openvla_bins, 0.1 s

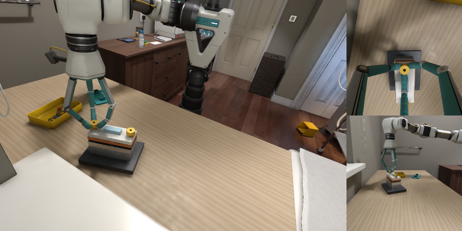R -222 22 493, -14 82 55, 62 -37 69, 19, tips 0 -15 199, 15 8 199, -13 8 199. Base. Camera 1214, 14 -82 -55

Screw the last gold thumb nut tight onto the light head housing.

128 128 128 123 161 150 6 128 129 128 127 127 127 130 127 127 128 128 128
